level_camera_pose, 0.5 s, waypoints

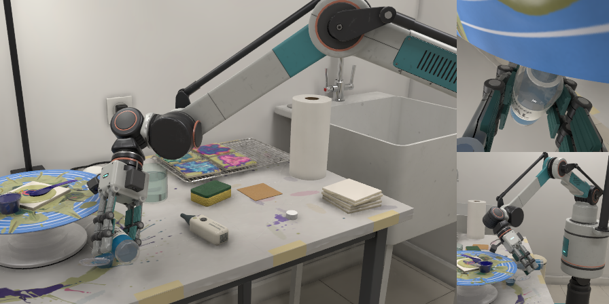R -207 458 816, -2 68 -73, 70 53 47, 40. Camera 534, 0 32 95, 100 0 0
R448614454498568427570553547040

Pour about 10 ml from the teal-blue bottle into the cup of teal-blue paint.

R448614454498567426571553547038
